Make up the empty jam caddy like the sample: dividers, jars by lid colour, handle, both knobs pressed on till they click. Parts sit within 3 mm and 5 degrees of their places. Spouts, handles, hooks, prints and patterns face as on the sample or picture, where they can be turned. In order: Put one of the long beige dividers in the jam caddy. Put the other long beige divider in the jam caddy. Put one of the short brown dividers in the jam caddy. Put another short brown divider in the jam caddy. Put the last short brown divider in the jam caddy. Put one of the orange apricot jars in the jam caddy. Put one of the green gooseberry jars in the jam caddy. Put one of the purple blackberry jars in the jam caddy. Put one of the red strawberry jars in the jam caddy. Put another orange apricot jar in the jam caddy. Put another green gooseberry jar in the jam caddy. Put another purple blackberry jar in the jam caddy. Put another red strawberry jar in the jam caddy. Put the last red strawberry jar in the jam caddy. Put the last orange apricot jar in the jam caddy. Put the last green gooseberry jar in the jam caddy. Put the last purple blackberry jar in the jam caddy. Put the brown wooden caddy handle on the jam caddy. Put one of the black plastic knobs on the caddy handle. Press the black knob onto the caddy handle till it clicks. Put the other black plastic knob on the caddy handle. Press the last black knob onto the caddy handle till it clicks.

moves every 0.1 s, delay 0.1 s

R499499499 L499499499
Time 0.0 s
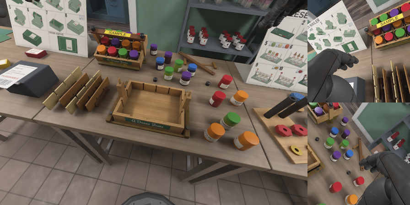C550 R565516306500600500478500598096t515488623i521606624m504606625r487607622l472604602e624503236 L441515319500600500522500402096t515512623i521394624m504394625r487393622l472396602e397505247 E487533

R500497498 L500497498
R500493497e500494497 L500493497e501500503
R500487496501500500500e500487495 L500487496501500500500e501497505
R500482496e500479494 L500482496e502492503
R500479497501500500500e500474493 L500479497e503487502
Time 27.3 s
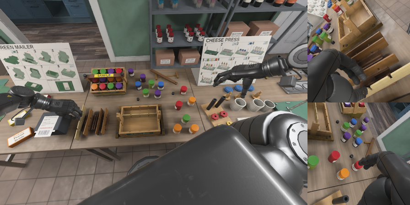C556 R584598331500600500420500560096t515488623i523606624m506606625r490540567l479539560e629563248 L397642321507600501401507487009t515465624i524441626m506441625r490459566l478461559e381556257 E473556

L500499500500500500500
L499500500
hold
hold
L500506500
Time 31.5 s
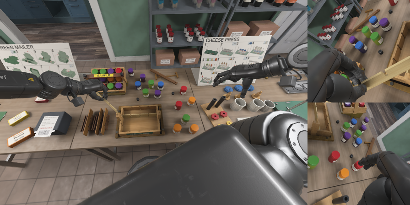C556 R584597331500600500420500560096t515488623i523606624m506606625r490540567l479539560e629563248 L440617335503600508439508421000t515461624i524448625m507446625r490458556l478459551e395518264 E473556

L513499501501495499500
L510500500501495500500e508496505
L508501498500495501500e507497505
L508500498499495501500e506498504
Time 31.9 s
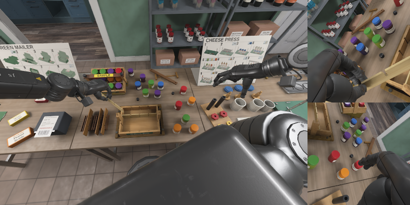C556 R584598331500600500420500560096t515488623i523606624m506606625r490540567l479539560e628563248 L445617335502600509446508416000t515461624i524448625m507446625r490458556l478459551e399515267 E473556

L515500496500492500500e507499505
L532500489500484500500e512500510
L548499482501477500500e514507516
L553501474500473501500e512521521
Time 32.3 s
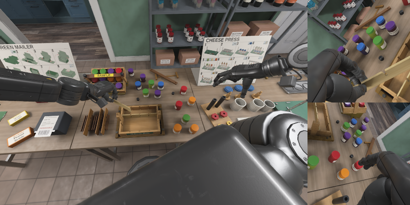C556 R584598331500600500420500560096t515488623i523606624m506606625r490540567l479539560e629563248 L454617332501600509460508409000t515461624i524448625m507446625r490458556l478459551e402515269 E473556

L550504471500473501500e512537526
L546510471500475501500e518551531
L542519474501479501500e522563532
Re500502500 L531533482501486501500e519574524
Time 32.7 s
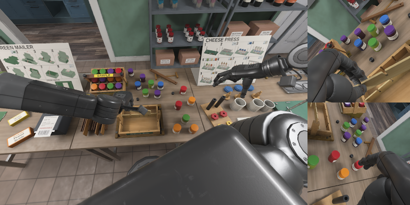C556 R584597331500600500420500560096t515488623i523606624m506606625r490540567l479539560e628563248 L477621319496600508497508400000t515461624i524448625m507446625r490458556l478459551e410535282 E473556

L518541490500492500500e510574512
L506538496e502560501
L500528499501499500500e498543496
L497514500
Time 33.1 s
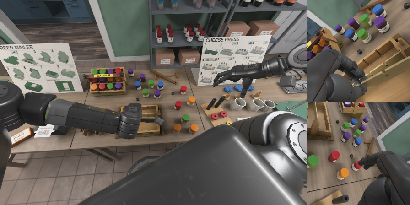C556 R584598331500600500420500560096t515488623i523606624m506606625r490540567l479539560e628563248 L482635316495600507505508400000t515461624i524448625m507446625r490458556l478459551e412556284 E473556

hold
hold
hold
L500503501498496500500
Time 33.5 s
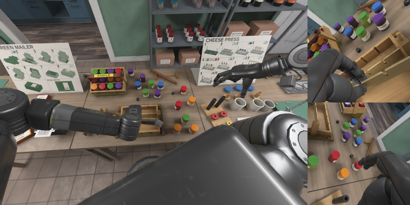C556 R584598331500600500420500560096t515488623i523606624m506606625r490540567l479539560e628563248 L482637317495600508505509400000t515461624i524448625m507446625r490458556l478459551e411562284 E473556

L500506502497493499500
L499507502498494499500
L499505501
L500505500
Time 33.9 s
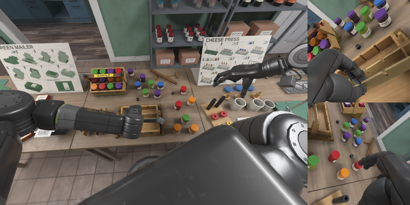C556 R584598331500600500420500560096t515488623i523606624m506606625r490540567l479539560e628563248 L482640317495600505512506401000t515461624i524448625m507446625r490458556l478459551e413564284 E473556

L501505500
L500506500
L500507500500500499500e499511497
L498509500500500497500t503485495r500499500l500499499e494517493
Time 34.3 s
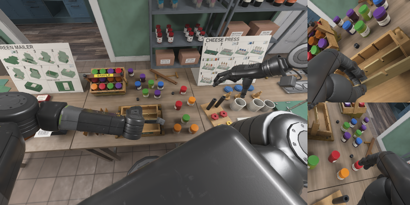C556 R584598331500600500420500560096t515488623i523606624m506606625r490540567l479539560e628563248 L483643317496600505512506401000t515461624i524448625m507446625r490458556l478459551e413567284 E473556

L496510500500500496500e490518490
L496513500500500497500
L497515500
L498514500500500499500
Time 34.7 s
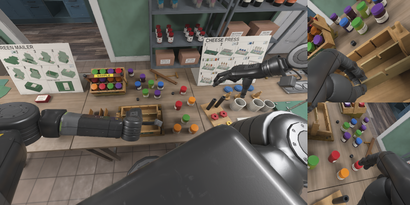C556 R584598331500600500420500560096t515488623i523606624m506606625r490540567l479539560e628563248 L482648317499600505512505401000t515460624i524447625m507446625r490457556l478458551e411574281 E473556

L499509500e500512496
Le499510496
L499501500
hold
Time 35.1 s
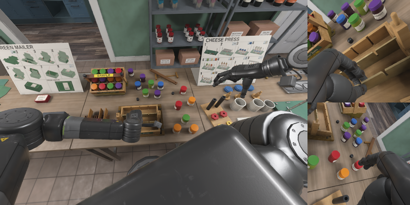C556 R584598331500600500420500560096t515488623i523606624m506606625r490540567l479539560e628563248 L482650317500600505512505401000t515460624i524447625m507446625r490457556l478458551e410577279 E473556

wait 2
Lt501492498i499504499m499503499
Lt501500500i500501500m500501500
Lt500501500i500499500m500499500
Lt500502500i500498500m500498500
Lt500502499i500497499m500497499
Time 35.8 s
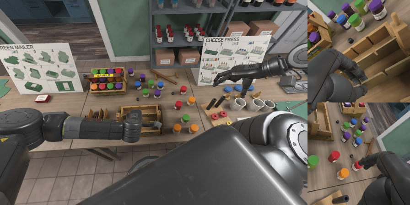C556 R584598331500600500420500560096t515488623i523606624m506606625r490540567l479539560e628563248 L482650317500600505512505401002t515463625i524446626m507445625r490457556l478458551e410577279 E473556

Lt500502500i500497500m500497500
Lt500502500i500496500r500500501l500500501
Lm500498500r500502503l500502504
L498493500t500501500m500499500r500502506l500501503
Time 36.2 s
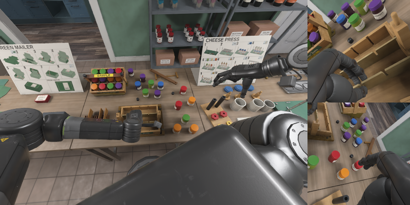C556 R584598331500600500420500560096t515488623i523606624m506606625r490540567l479539560e628563248 L482650317500600505512505401008t515465624i524442625m507442625r490458557l478458552e410577279 E473556

L497483499500501500500r500501504l501501504
L491478494500505500500t500501500i499499500
L480482487500511500500r500500502l501502504e473478490
L471490481500519500500l501501504e462475480
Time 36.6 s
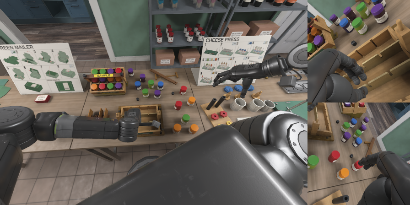C556 R584598331500600500420500560096t515488623i523606624m506606625r490540567l479539560e628563248 L478643314500600506505506400009t515466624i524441625m507441625r490459562l478460556e404571277 E473556

L467496478500526500500r500500502l501501503e456472472
L466499479500531500500r500500502l500500502e456468467
L465500482500533500500r500500502e460465465
L463500488500534499500e468461467
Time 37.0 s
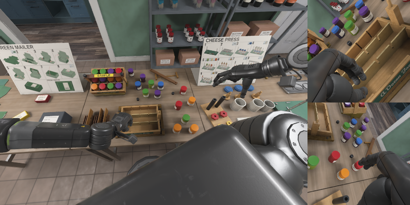C556 R584598331500600500420500560096t515488623i523606624m506606625r490540567l479539560e629563248 L467643307501600506470506405010t515466624i523441625m507441625r490459564l479461559e391563268 E473556

L462500494500535499500r500501501
L461499501500534499500r500501501
L462499508500533500500
L468498514500530499500
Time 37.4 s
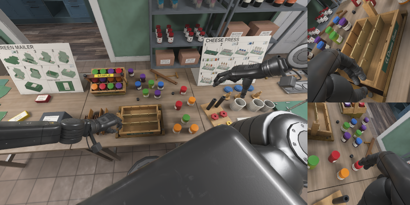C556 R584598331500600500420500560096t515488623i523606624m506606625r490540567l479539560e629563248 L452643305504600505429507429010t515466624i523441625m507441625r490460566l478461560e381546258 E473556

L476499513499523499500e511482511
L482500511499518500500e505497506
L484501509499516501500e504501505
L484499512500517500500e505503507
